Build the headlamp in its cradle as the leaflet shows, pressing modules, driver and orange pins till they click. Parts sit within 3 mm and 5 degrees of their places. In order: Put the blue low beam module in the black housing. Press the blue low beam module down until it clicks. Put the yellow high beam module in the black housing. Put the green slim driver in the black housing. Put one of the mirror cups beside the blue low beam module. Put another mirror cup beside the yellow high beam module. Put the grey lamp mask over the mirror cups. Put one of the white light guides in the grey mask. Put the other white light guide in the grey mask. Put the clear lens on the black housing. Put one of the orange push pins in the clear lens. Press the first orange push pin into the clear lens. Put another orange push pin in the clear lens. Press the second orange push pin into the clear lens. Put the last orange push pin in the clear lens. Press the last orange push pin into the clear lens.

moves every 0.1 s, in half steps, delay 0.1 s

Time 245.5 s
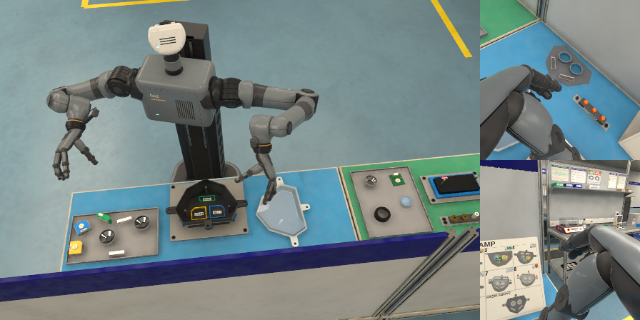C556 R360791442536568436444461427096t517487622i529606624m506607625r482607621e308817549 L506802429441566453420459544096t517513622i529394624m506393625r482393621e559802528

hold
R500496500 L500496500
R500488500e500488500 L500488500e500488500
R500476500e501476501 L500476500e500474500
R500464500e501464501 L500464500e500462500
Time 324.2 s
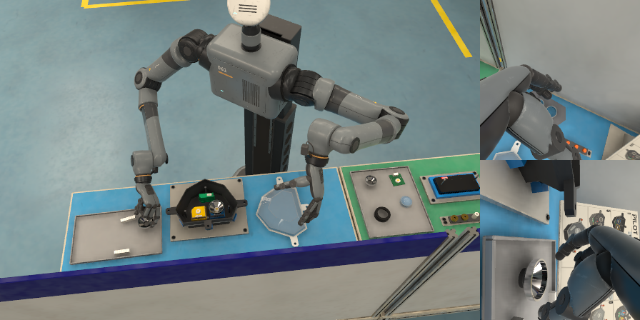C556 R404853428458571444574490433045t517504624i527589625m506544575r487540567e401799555 L533760393428566477441459570096t517513622i529394623m506393625r482393621e618760467

R500512497
R500526497500502500500
R500530500
R501526501
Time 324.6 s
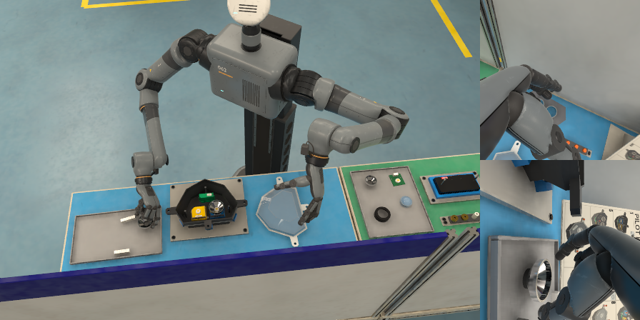C556 R404857427458572444573490432045t517504624i527589625m506544575r487540567e403801555 L533760393428566477441459570096t517513622i529394623m506393625r482393621e618760467

R500514500
R500506500
hold
Rt500502500i500497500
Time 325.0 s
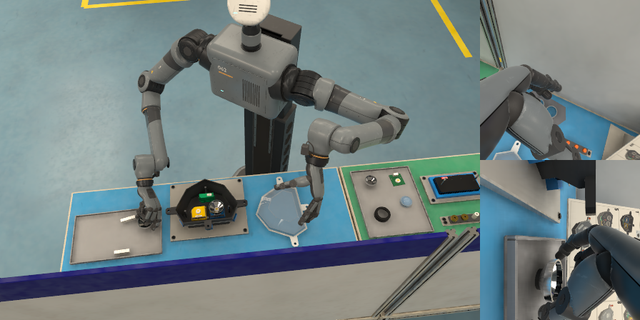C556 R404859427458571444573490432045t517504624i527589625m506543575r487540567e404802554 L533760393428566477441459570096t517513622i529394623m506393625r482393621e618760467

Rt500508500i499491500
Rt500511500i499488500
Rt500510500i499488500
Rt500504500i500499500
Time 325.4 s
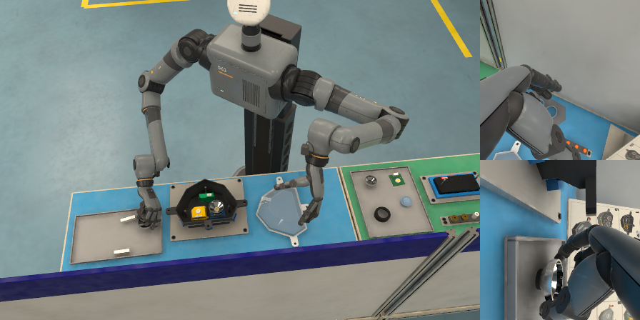C556 R404859427458571444573490432034t517511624i527580625m506544575r487540567e404802554 L533760393428566477441459570096t517513622i529394623m506393625r482393621e618760467

Rt501504500i500494499m500500499r500500499
Rt501512499i499487498m500500497r500500497
Rt501518498i498480496
Rm500500497r500500497
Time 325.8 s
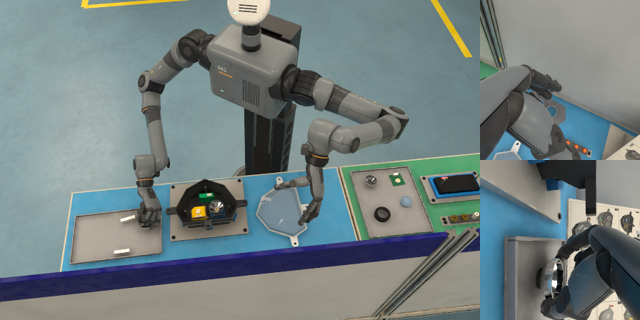C556 R404859427458571444573490432033t516512624i526579625m506544573r487540565e404802554 L533760393428566477441459570096t517513622i529394623m506393625r482393621e618760467

Rt502520497i498479496m500500497r500500497
Rt504521497m500500497r500500497
Rm500500497r500500497
Rm500500497r500500497
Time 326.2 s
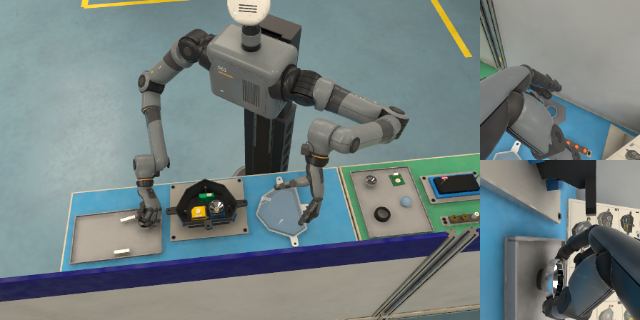C556 R404859427458571444573490432032t515513624i526578625m506544570r487540561e404802554 L533760393428566477441459570096t517513622i529394623m506393625r482393621e618760467

R500496500
R500476500t504520497m500500497r500501497
R503454500
R511430503e485484513
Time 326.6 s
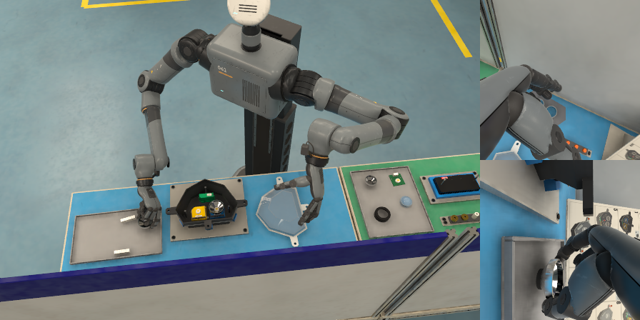C556 R404856427458571444573490432032t516513624i526578625m506544566r487541558e402801555 L533760393428566477441459570096t517513622i529394623m506393625r482393621e618760467

R525414507m500501498r500501499e488486516
R550418511
R574434513
R591456517
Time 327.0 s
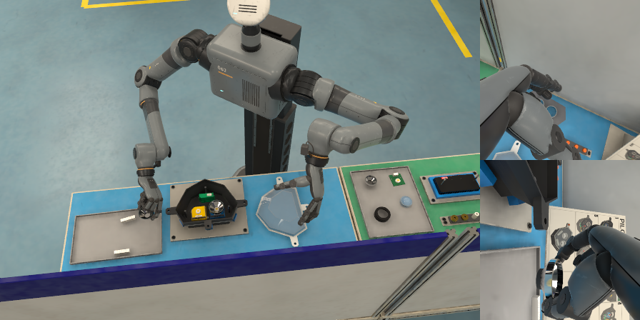C556 R412839429458571444573490432032t516512624i526578625m506545564r487542557e402800558 L533760393428566477441459570096t517513622i529394623m506393625r482393621e618760467

R600472517
R604480519
R604484519500502500500
R604490519
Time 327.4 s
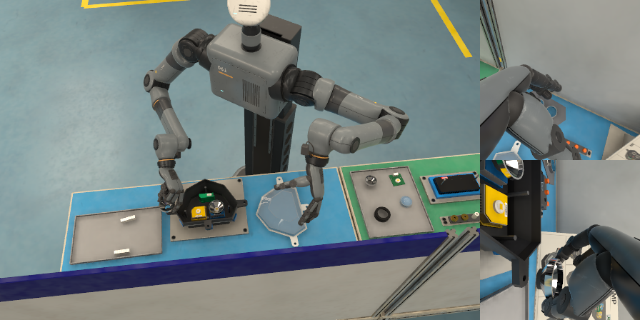C556 R434833433458571444573490432032t516512624i526578625m506545564r487542557e412809559 L533760393428566477441459570096t517513622i529394623m506393625r482393621e618760467

R598502519
R576534515
R552562509
R527564505
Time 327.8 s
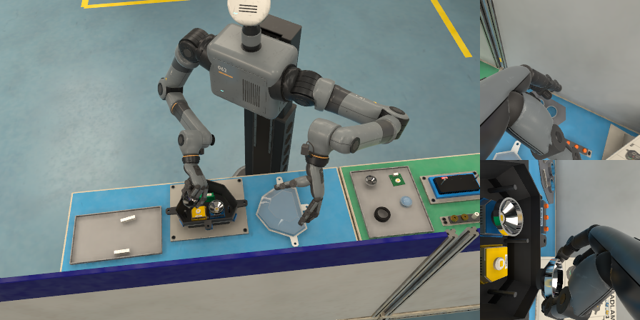C556 R453837436457571445572490432032t516512624i526578625m506545564r487542557e425816560 L534760393428566477441459570096t517513622i529394623m506393625r482393621e618760467

R507548502
R500526500
hold
hold
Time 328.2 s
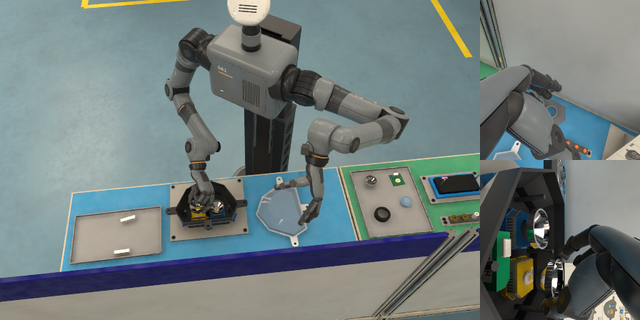C556 R455845437457571444572490432032t516512624i526578625m506545564r487542557e427817561 L533760393428566477441459570096t517513622i529394623m506393625r482393621e618760467

R499500501
R499502501
R497512500
R499522499501500499500
R500526500
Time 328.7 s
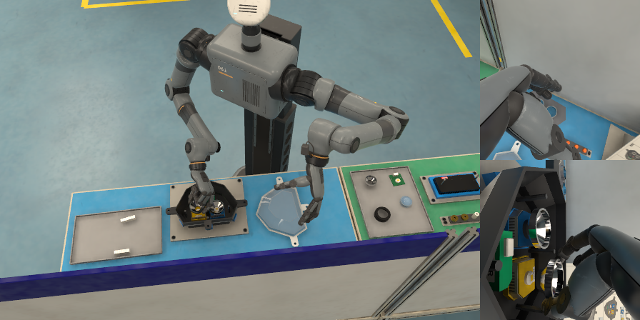C556 R455847437457572445572490432032t516512624i526578625m506545564r487542557e428817561 L533760393428566477441459570096t517513622i529394623m506393625r482393621e618760467

R500524500t503515498i498484497r500501500
R500514500t501505500i499495500r500501500
Rt500499500i500501500r500499500
Rt500499500r500499500
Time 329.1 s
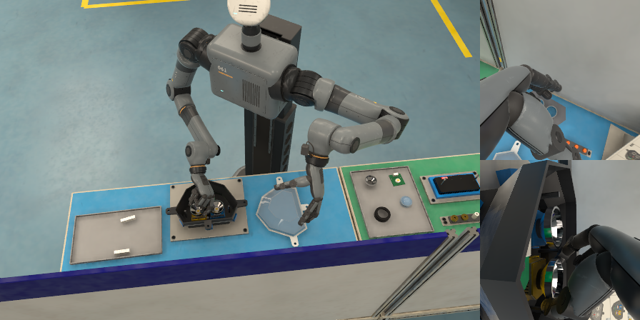C556 R455851437458572445572490432034t516511623i526579625m506545564r486543557e429818562 L533760393428566477441459570096t517513622i529394623m506393625r482393621e618760467

Rt500499500i500502500
Rt500498500i500502500
Rt500495500i500506500m500500502r500500502
Rt501494500i501506500m500499505r500499505
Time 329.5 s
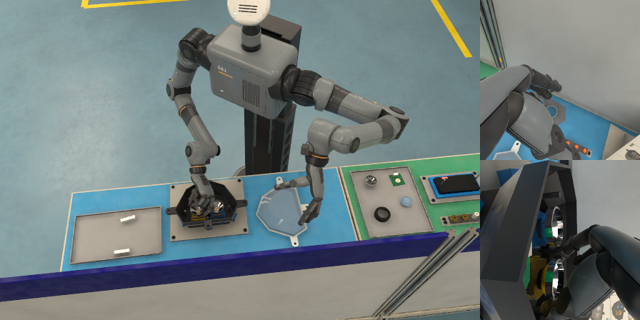C556 R455851437458572445572490432038t516508624i527582625m506545564r487542557e429818562 L533760393428566477441459570096t517513622i529394623m506393625r482393621e618760467

Rt501497500m500500506r500498506
Rm500500506r500498506
Rm500500506r500500505
hold
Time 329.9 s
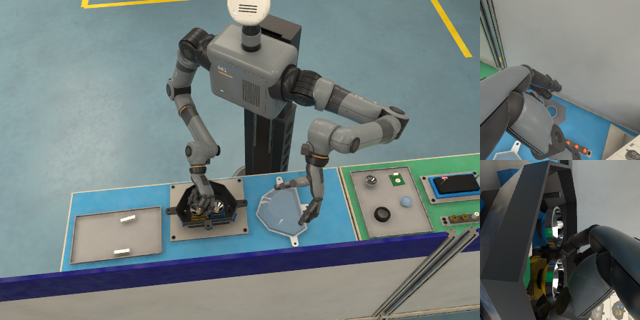C556 R455851437458572445572490432043t517505623i527587625m506544572r487540564e429818562 L533760393428566477441459570096t517513622i529394623m506393625r482393621e618760467

Rm500500503r500500502
hold
Rr500500501
hold
Lr500502500
Lr502520501
Lr504551488
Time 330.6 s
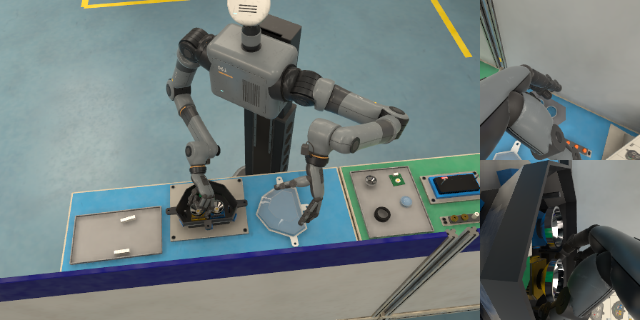C556 R455851437458572445572490432043t517505623i527587625m506544575r487540567e429818562 L533760393428566477441459570096t517513622i529394623m506393625r482398622e618760467

Lr505562459
Lr503545449
hold
hold
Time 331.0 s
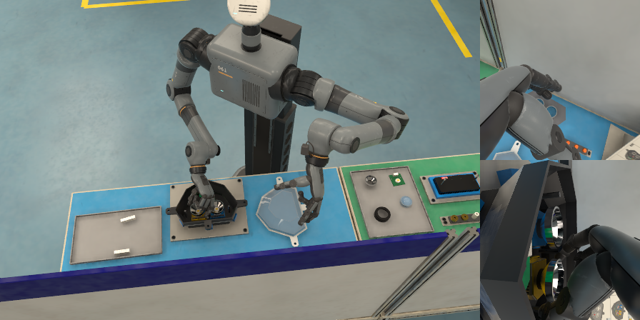C556 R455851437458572445572490432043t517505624i527587625m506544575r487540567e429818562 L533760393428566477441459570096t517513622i529394623m506393625r487461574e618760467

Lr500500494
R499496501 Lr500499496
R499480501
R494460503499502499500
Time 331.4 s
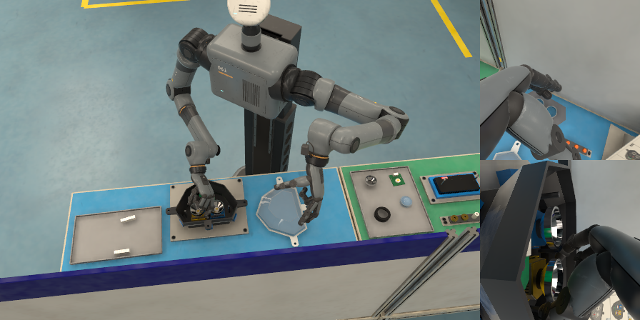C556 R455849437458572445572490432043t517505624i527587625m506544575r487540567e428817562 L533760393428566477441459570096t517513622i529394623m506393625r487460567e618760467

R477442510496506496500
R455436522492512491500
R433446534487518485500
R419462539484520482500
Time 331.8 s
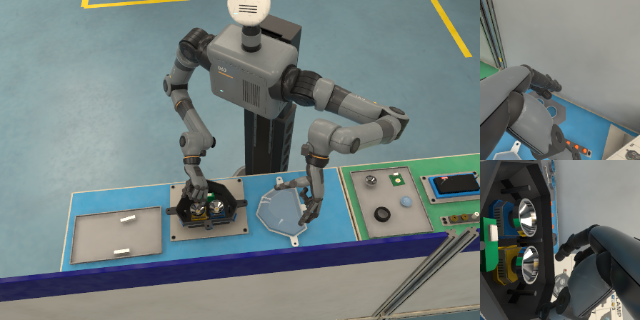C556 R446837441458572444565481427043t517505624i527587625m506544575r487540567e425815569 L533760393428566477441459570096t517513622i529394623m506393625r487460567e618760467

R413470541482522484500
R412472543481524482500
R412472543482524481500
R412472543484524482500
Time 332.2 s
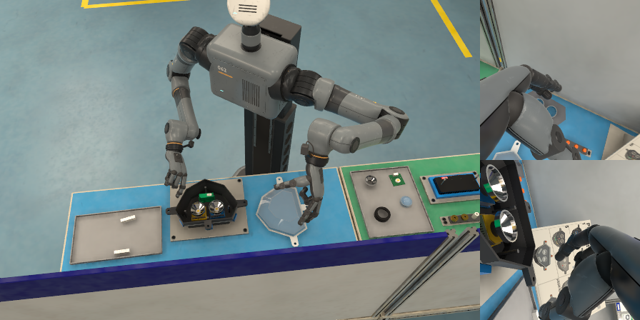C556 R427830450459570442549463421043t517505624i527587625m506544575r487540567e429810585 L533760393428566477441459570096t517513622i529394623m506393625r487460567e618760467

R412472543482524484500
R412474543481524482500
R412472543481522482500
R412472543484522482500
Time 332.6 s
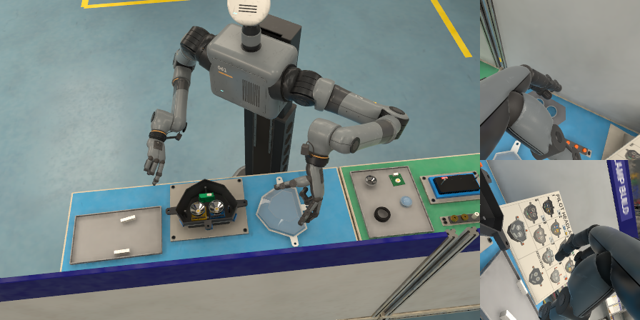C556 R407824459459568439529446421043t517505624i527587625m506544575r487540567e434806594 L533760393428566477441459570096t517513622i529394623m506393625r487460567e618760467

R413472541484524482500
R413472541482524484500
R413472541482524484500
R412472543482524481500
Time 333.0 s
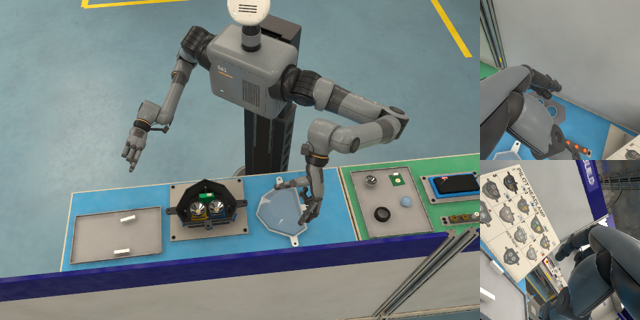C556 R388818468458566438507434425043t517505624i527587625m506544575r487540567e439805598 L533760393428566477441459570096t517513622i529394623m506393625r487460567e618760467

R412474543482524481500
R413472541484524482500
R413472541484524482500
R413472541484524482500
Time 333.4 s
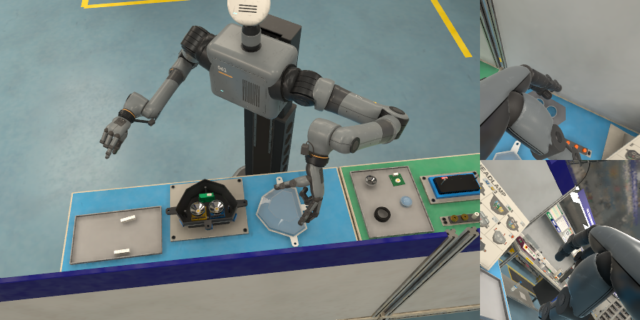C556 R369811478457564437485426435043t517505624i527587625m506544575r487540567e440805598 L533760393428566477441459570096t517513622i529394623m506393625r487460567e618760467

R418472540482522484500
R425476536484522485500
R442482529488518487500
R461486519492512491500
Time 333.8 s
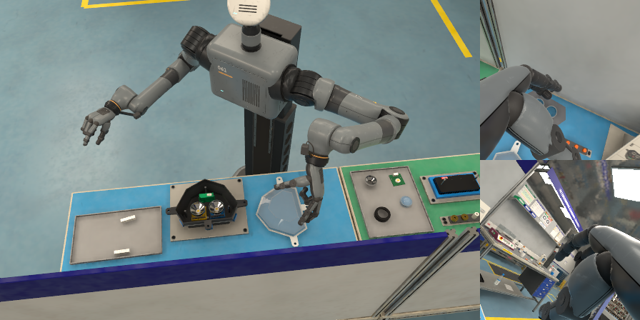C556 R353806485455562436466422448043t517505624i527587625m506544575r487540567e440807595 L533760393428566477441459570096t517513622i529394623m506393625r487460567e618760467

R480492510
hold
hold
hold
L499500501501500501500
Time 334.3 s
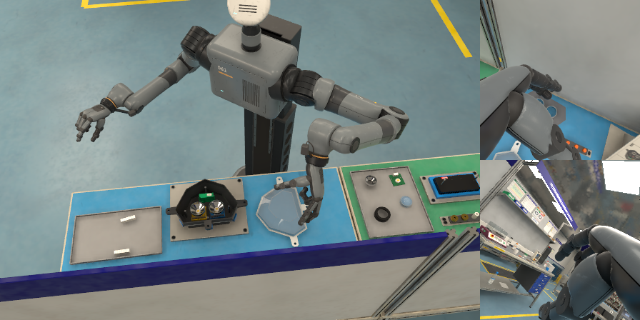C556 R350805487454562436464421450043t517505624i527587625m506544575r487540567e439808594 L533760393428566477441459570096t517513622i529394623m506393625r487460567e618760467

L493502504504500507500
L483504508508500520500
L470506514514500533500e501518510
L459504521522498548500e498522513
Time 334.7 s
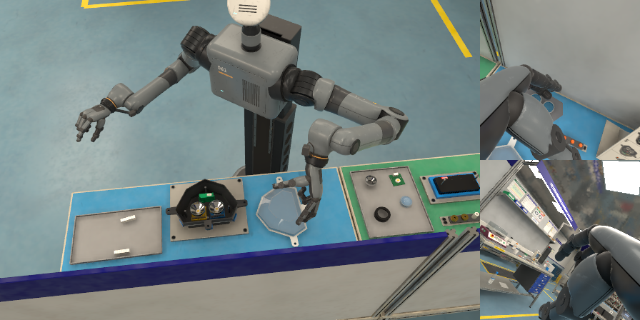C556 R350805487454562436464421450043t517505624i527587625m506544575r487540567e439808594 L530760394421559480446450568096t517513622i529394623m506393625r487460567e618763468

L452498525531494561500e498532515
L448486526541492574500e499542520
L451474523550488587500e496550525
L461458517561484596500e494554529
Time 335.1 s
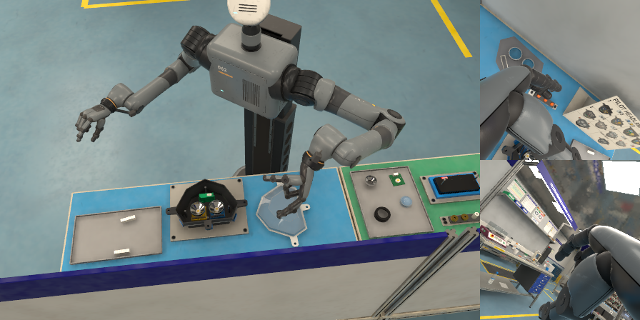C556 R350805487454562436464421449043t517505624i527587625m506544575r487540567e439808594 L519757400403519486476415548096t517513622i529394623m506393625r487460567e617771472

L479448503572480605500e490556534
R500500500 L502444485584476610500e487562536
L527450464594474612500e481564539
L551468443602474615500e478564542
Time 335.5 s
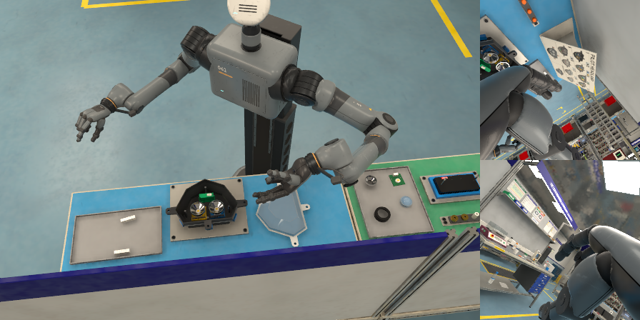C556 R350805487454562436464421449043t517505624i527587625m506544575r487540567e439808594 L517744398418458462547412496096t517513622i529394623m506393625r487460567e614783479

L568496427609474617500e474562543
L582532417612476614500e470560544
L584570417614480610500e465556545
L577604427613482606500e464552544
